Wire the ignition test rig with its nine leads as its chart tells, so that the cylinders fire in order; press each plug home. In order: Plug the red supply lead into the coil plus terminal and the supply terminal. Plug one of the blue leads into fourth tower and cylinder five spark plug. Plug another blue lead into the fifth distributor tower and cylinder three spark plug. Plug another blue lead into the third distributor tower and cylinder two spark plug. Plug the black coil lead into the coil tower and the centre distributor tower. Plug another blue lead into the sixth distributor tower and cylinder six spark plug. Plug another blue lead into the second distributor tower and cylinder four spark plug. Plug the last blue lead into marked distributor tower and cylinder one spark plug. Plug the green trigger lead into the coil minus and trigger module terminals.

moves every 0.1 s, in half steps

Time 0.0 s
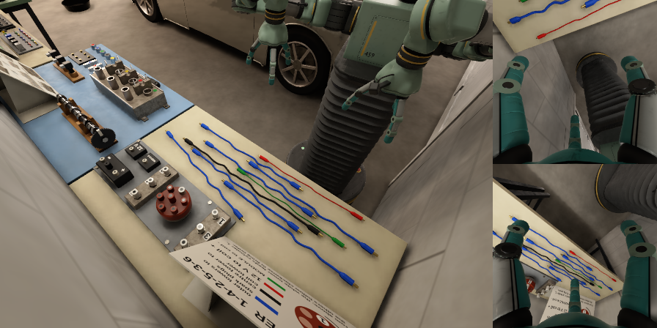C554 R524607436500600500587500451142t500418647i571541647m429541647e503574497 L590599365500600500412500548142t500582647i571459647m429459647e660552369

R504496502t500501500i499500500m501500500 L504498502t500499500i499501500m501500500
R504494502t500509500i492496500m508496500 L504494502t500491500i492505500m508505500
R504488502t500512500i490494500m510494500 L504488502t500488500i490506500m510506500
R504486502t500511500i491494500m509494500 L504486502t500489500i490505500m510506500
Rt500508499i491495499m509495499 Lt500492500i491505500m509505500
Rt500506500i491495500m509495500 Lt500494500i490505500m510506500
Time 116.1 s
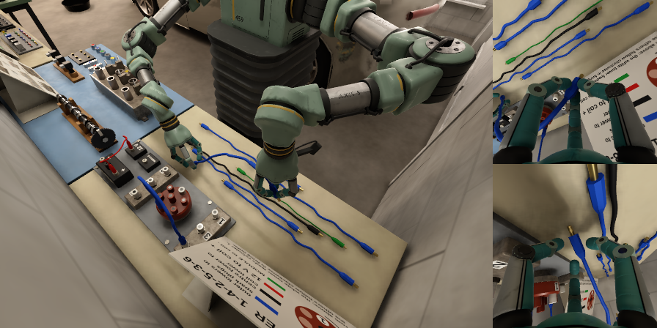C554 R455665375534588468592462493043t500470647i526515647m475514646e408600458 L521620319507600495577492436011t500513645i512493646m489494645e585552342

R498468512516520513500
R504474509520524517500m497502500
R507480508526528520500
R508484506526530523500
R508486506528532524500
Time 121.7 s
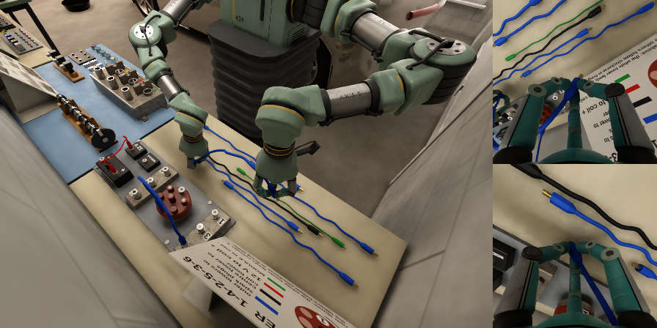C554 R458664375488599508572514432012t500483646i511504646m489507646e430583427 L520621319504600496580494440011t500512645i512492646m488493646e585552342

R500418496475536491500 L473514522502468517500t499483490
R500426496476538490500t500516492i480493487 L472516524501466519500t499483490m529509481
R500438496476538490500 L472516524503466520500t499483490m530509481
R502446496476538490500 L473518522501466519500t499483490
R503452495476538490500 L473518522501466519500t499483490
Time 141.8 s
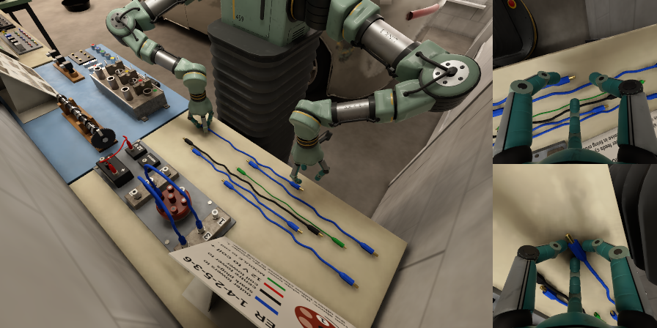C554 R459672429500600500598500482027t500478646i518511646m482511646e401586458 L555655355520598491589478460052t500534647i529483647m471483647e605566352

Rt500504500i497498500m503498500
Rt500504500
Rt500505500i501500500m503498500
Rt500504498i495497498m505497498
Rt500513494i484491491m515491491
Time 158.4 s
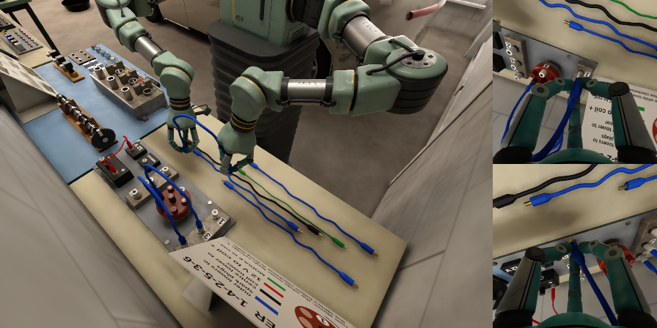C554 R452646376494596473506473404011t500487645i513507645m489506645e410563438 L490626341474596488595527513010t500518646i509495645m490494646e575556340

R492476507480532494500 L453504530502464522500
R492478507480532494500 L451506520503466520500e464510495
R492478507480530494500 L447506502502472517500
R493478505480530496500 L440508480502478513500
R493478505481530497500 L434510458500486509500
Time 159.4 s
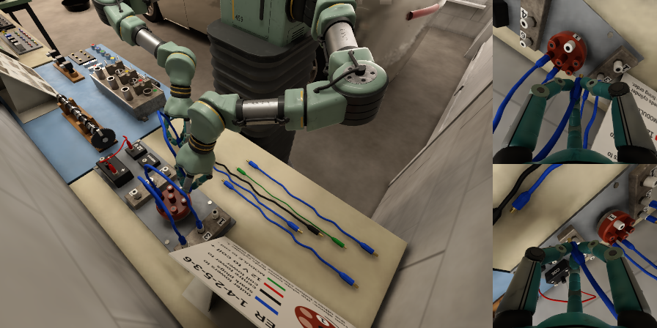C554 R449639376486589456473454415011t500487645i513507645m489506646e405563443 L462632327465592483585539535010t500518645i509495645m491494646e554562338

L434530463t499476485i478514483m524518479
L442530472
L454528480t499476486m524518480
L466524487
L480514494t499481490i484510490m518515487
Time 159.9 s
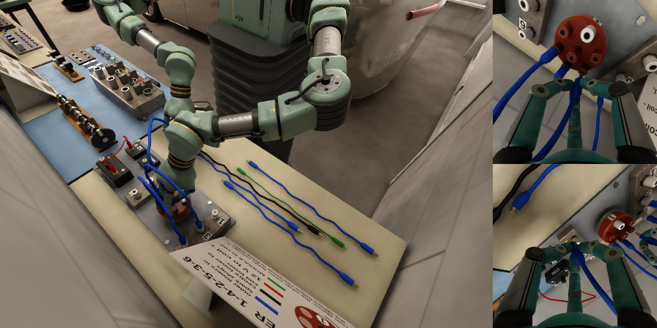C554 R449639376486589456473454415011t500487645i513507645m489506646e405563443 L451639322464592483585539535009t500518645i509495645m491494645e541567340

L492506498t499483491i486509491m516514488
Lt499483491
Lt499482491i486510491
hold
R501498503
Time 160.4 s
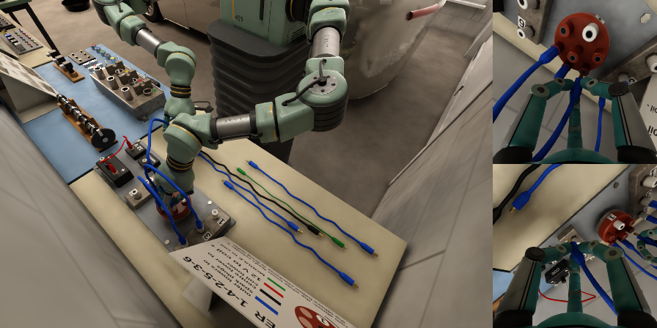C554 R449639376486589456473454415011t500487645i513507645m489506646e405563443 L451640321464592483585540535010t500518646i509495645m491494646e540568340

L500496504500502500500
Rm528487480 L502498505495512497500
L502500505489524494500
L502504505489524494500
L502506505
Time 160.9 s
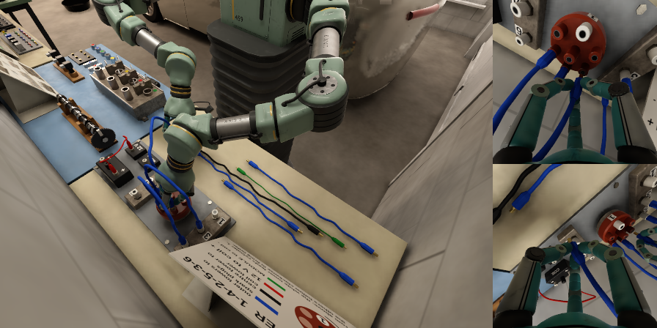C554 R449639376486589456473454415011t500487645i513507645m489506646e406563443 L451640321465592482589539524010t500518646i509496645m491494646e540568340

L502508505
L501510503
L501512503
L501512503
Lt499481489i484510489m517515486
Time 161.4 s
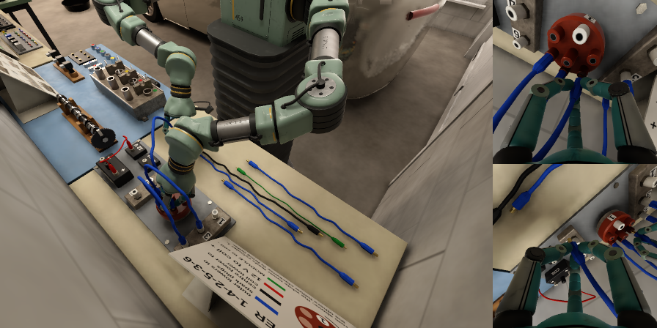C554 R449639376486589456473454415011t500487645i513507645m489506646e406563443 L451642322464592483589539523010t500518646i509495645m491494646e540569340

L501508503t499479488i481512487m520516484
Lt499476486i479513484m523518481
Lt499476485i478514483m524518480
Lt499476485
Lt499476486
L501504503t499476485i477514483m524519479
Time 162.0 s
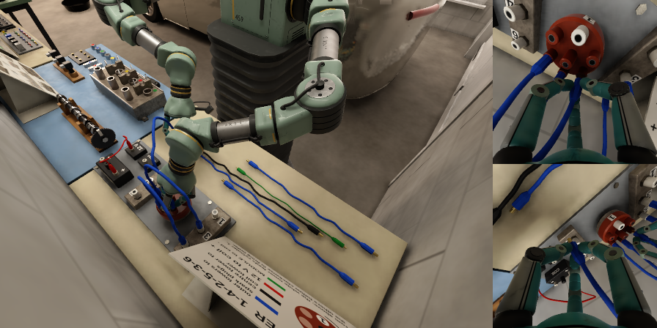C554 R449639376486589456473454415011t500487645i513507645m489506646e406563443 L451643322465592483589539523009t500517645i509495645m491494645e540570340

L501508503
L501514503
L501520503
L501522503
Ri472487480 L501524503
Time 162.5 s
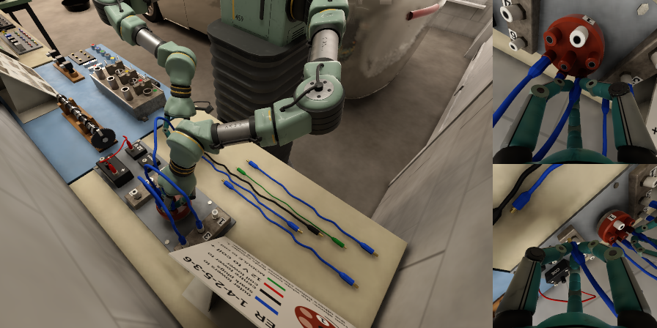C554 R449639376486589456473454415011t500487645i513507645m489506646e406563443 L451645322464592482589539523009t500516644i508494645m491493645e540571341

L501528503t499477486i478516482m525520478
L503530504
L503530504
Lt500479489i474516478m527517477
L502524505
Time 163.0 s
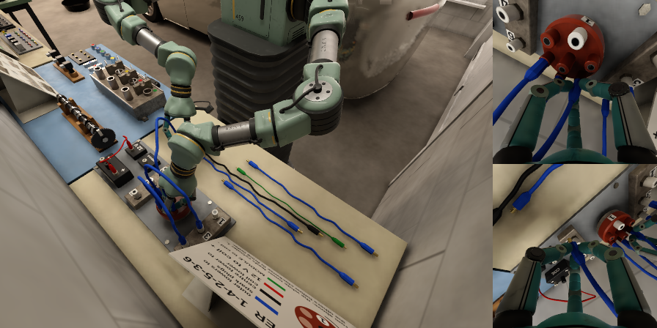C554 R449639376486589456473454415011t500487645i513508645m489506646e406563443 L451646322464591482589540523009t500516644i508493645m491492645e539572341

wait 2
L503514504
L503506504
L501498503
L501490503
hold
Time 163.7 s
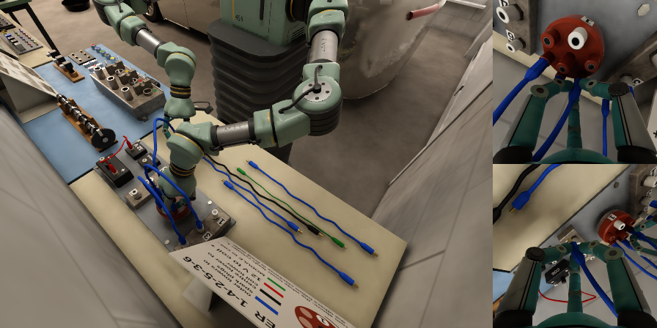C554 R449639376486589456473454415011t500487645i513508645m489506646e405563443 L451646322465592483589538523009t500516644i508494645m491493645e539572341

hold
L502496505t500483492i480512486m522514485
L502502505t500489495i486509491m515510491
Lt500496498i495503497m506503497
Lt500501500i500500499m500500499
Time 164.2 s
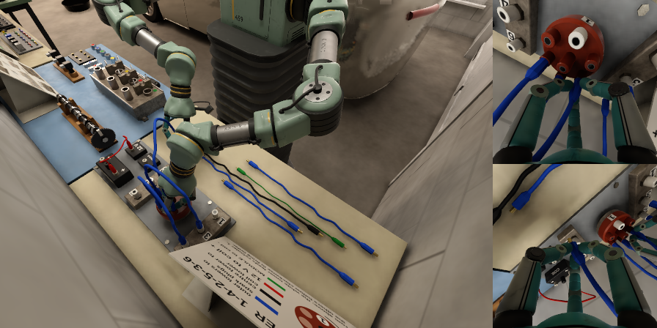C554 R449639376486589456473454415011t500487645i513508645m489506646e405563443 L451646322465592482589539523011t500517645i509494645m490492646e539572341

Lt500502500i501499500m499499500
Lt500502500i501500500
hold
L501498503m500501499e493494501
L506484505i500501499
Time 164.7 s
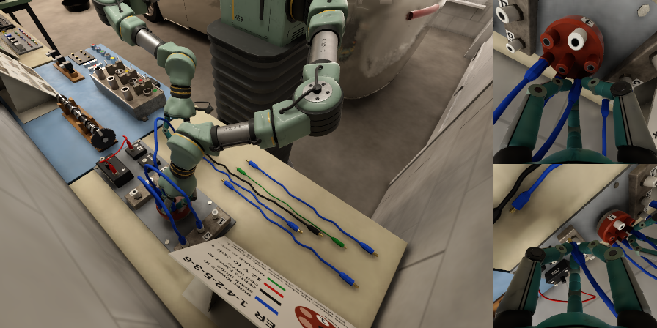C554 R449639376486589456473454415011t500487645i513508645m489506646e406563443 L451646322464592483589539523015t500520645i510492645m488491646e539572341

R500496504498502499500i472486480m529488479 L511468508t500499500
R495492504496512503500 L522452514t500498500
R493488505495522504500 L535444520t500496500
R490488502495528506500 L550442530m503503498
R486492497495528504500 L563446540m504503498
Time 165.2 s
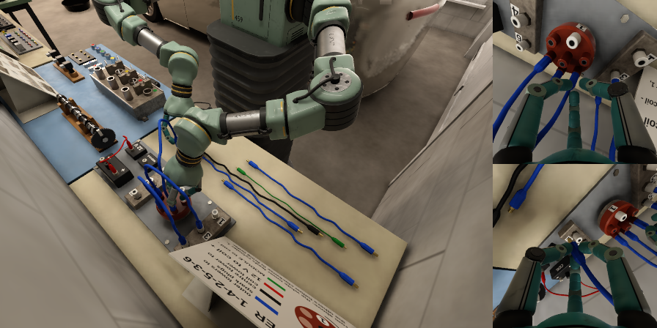C554 R447638376479587456465451420011t500487645i513508645m489507646e407562442 L457637325464592482589539523013t500516645i511493645m488492645e545566339

R480498487495526504500 L572454551t500501500i504498501m499500499
R474506480496520503500 L578462561t500503501i506497502m496498501
R472512472496516503500 L584472569500502500500t500504501m495498501
R470516466 L588480569502506501500t500503501i504498501m496498501
R470518462497506501500 L589490563504514502500t500502501m497499501
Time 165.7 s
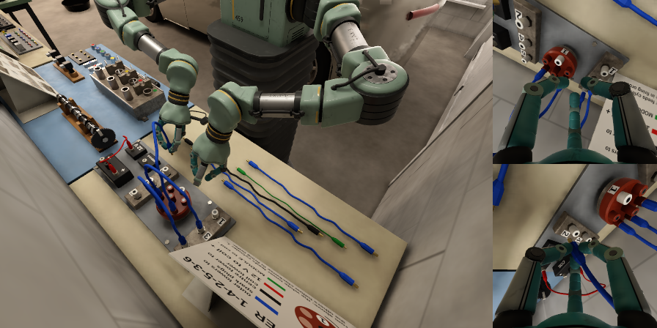C554 R441640370472586457456449426011t500487645i513508645m489507646e409564439 L474631337463592483589540521023t500519646i516490646m484490646e562561338

R472520463 L589494549504520505500
R476522467 L592502532506526505500i501500500
R479522471 L591504516507532508500
R483520477 L592508505509538509500
R486518484 L587506498508538511500
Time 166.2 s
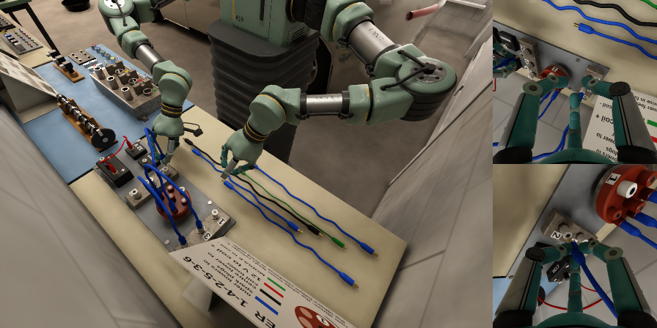C554 R437645363472586457455449427011t500487645i513508645m489507646e410569439 L493632342457590496590544504025t500520646i518490646m482490647e585562342

R491510491 L562504498507528508500
hold
L508498502
L499498502500502500500
hold
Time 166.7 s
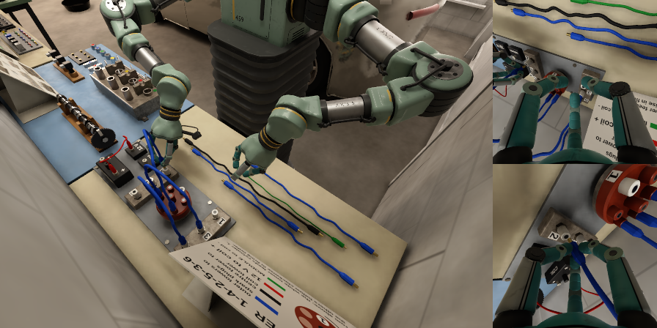C554 R436647362472586457455449427011t500487645i513508645m489507646e411570438 L499633342454589502589546496025t500520646i518490646m482490647e594563346

hold
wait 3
R501496503
hold
hold
R500498504503502499500
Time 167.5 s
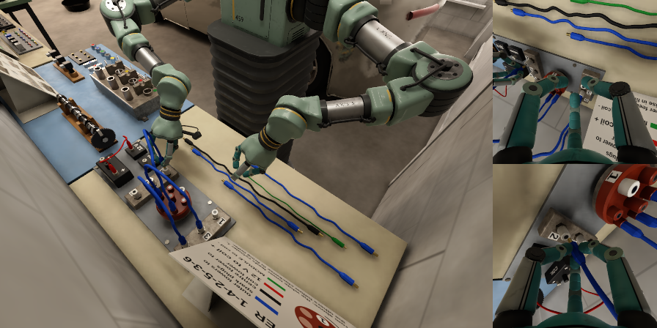C554 R436647362472586457455449427011t500487645i513508645m489507646e411570438 L499633342454589502589546496025t500520646i518490646m482490647e594563346

R500500504505504496500
R500502504
R500506504
R500508504
R500510504
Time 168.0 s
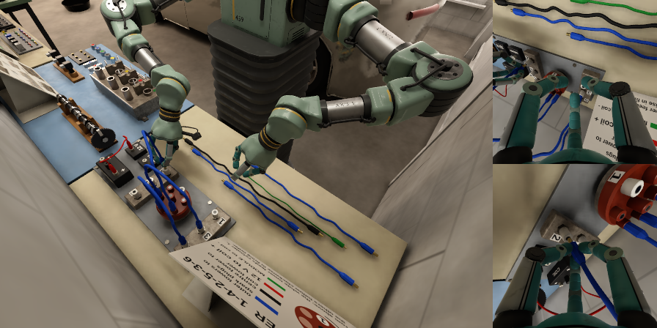C554 R436648362473587459453451427011t500487645i513508645m489507646e411571438 L499633342454589502589546496025t500520646i518490646m482490647e594563346

R500512504
R501512503
R501508503
Rt501520488i472487480m528486479
hold
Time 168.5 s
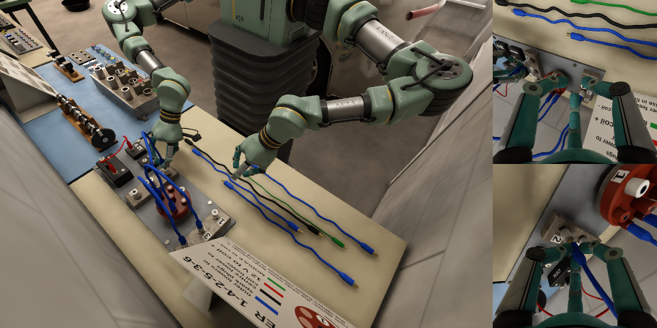C554 R436649362472587459453451427011t500488645i513508645m490507646e411572438 L499633342454589502589546496025t500520646i518490646m482490647e594563346

hold
R507504504
R510502503
R508502506
R502502510e501496498
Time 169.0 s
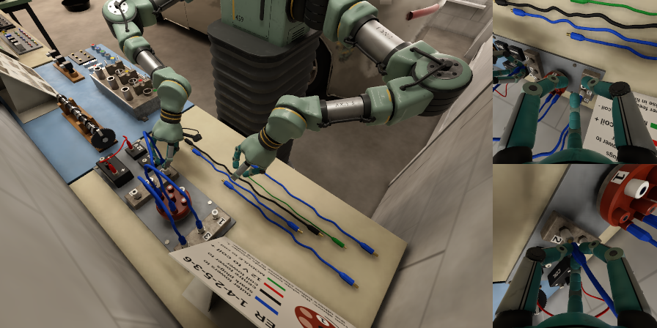C554 R436649363472587459453451427011t500488645i513509645m489508646e412572438 L499633342454589502589546496025t500520646i518490646m482490647e594563346

R495502509
R494502503
R496498495
R502498492
R507498495
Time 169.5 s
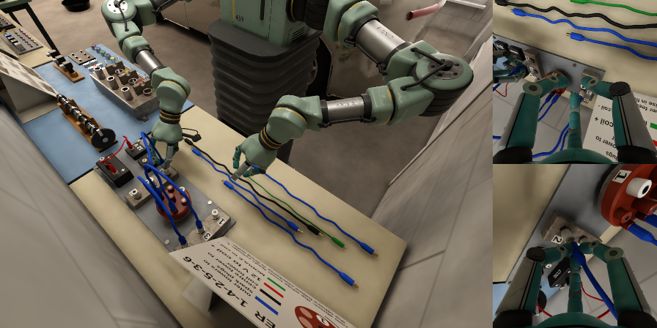C554 R436650362473587460453451427010t500489645i513508645m489507646e412571438 L499633342454589502589546496025t500520646i518490646m482490647e594562346

R511498501
R507500504t501518489i471486479m529486478
R502500505500500500500
R500500504
hold
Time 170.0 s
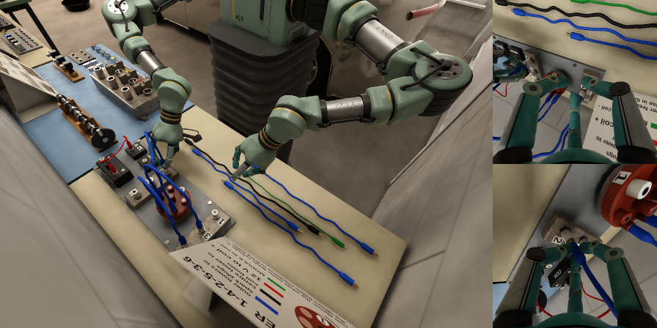C554 R436650363472587460453451427010t500489645i513508645m490507646e412571437 L499633342454589502589546496025t500520646i518490646m482490647e594562346

hold
R501500503
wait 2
R501506503t501518489i469485477m529485477
R501512503
R501516503
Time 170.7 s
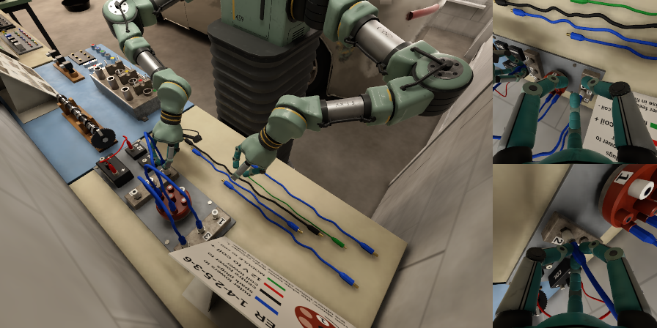C554 R436651363472587460453451427010t500489645i513508645m490507646e412572438 L499633342454589502589546496025t500520646i518490646m482490647e594562346

R501518503
R503520504t501518489i470486478m530485477
R503524504
R503528504
R503530504
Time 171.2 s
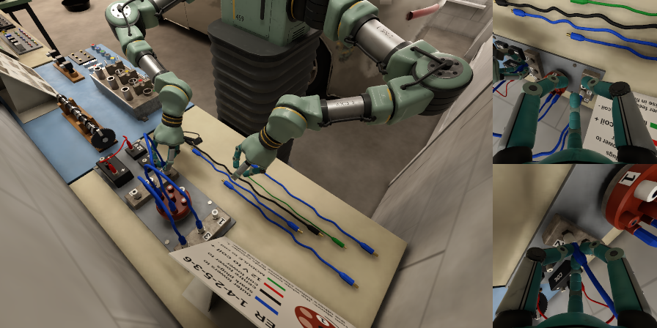C554 R436653363472587459453451427010t500490644i513510645m490509646e413574438 L499632342454589502589546496025t500520646i518490646m482490647e594562346

Rt500519488i472482479m528482477
R503522504
hold
hold
R503512504 L514504494498504495500t500509500i508496500m492496500
R503504504 L531508489497510489500t500514500i512493500m488493500
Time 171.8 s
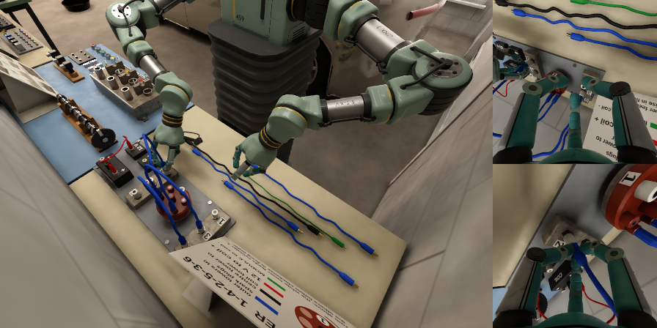C554 R436653363472587459453450427010t500491643i513510645m490509645e413575438 L500633342454589502589546496028t500522647i519489646m481489647e594563346

R503496504 L543510482494514486500
R503490504 L546510481492514485500t500506500
R503490504 L548508482492514485500
L549508485493514483500
R503496504 L549508485495514484500
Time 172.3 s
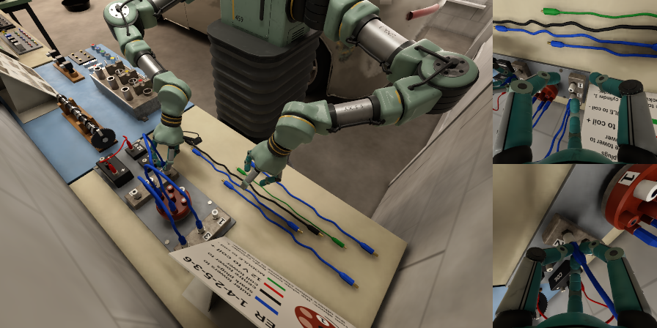C554 R436653363473588460453452426010t500489644i513509645m489507645e412574438 L509636337464593502592536485052t500534647i529483646m471483647e598562348

R503502504t500515491i478487486m522487485 L549510485495514484500
Rt500505497i492495496m508495496 L548510482494514486500
R503500504t500499500i501500500m499500500 L548510482492514485500
R507486508t500498500i502501500m498501500 L546510481493514483500
R510470515t500497500i502501500m498501500 L546510481493514483500
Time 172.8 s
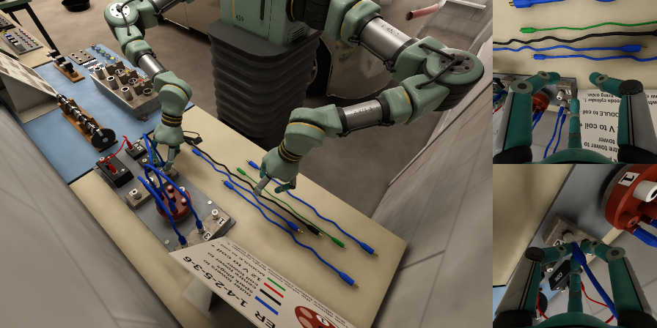C554 R436653363472587460453451427015t500488644i515510646m487509646e412574438 L520638333475597501593524474052t500534647i529483646m470483647e600561349

R515452524m499500499 L546510481493514483500
R520444535 L547510484494514486500
R527444548500498500500 L547510484494514486500
R533452558503496499500t500494501i503501500m496503500 L547510484494514486500
R533464562507488499500t500492502i504502501m494503501e486460509 L546510481493514483500
